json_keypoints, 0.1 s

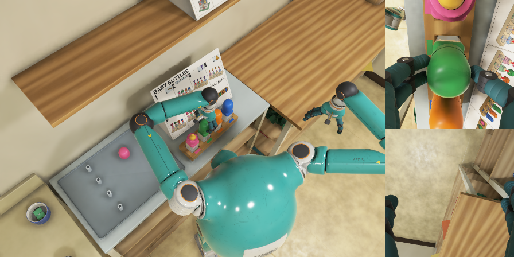R 150 -429 282, 0 0 -100, 75 66 0, 126, tips 0 -75 146, 12 74 147, -12 74 147. L 384 14 149, 2 3 -100, 91 42 3, 47, tips 0 32 145, 12 -32 146, -12 -33 146. Base. Camera -305 346 1453, 46 -18 -87, -34 -94 2
{"right": {"points": [149.9, -428.8, 401.7, 95.6, -477.6, 281.6, 205.3, -381.0, 281.7], "thumb": [0.0, -74.9, 145.6], "index": [11.5, 73.6, 146.7], "middle": [-11.5, 73.6, 146.7]}, "left": {"points": [381.6, 10.5, 269.2, 414.3, 28.5, 150.3, 353.2, 0.4, 148.3], "thumb": [0.0, 32.3, 144.7], "index": [11.5, -31.5, 146.4], "middle": [-11.5, -32.5, 146.4]}, "base": [0.0, 0.0, 0.000]}

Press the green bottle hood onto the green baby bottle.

{"right": {"points": [150.1, -428.8, 401.4, 95.8, -477.6, 281.4, 205.4, -381.0, 281.4]}, "left": {"points": [381.7, 10.4, 268.9, 417.5, 29.8, 150.1, 350.1, -1.2, 147.8], "thumb": [0.0, 36.1, 144.7], "index": [11.5, -35.1, 146.4], "middle": [-11.5, -36.2, 146.4]}, "base": [-0.1, -0.2, 0.000]}
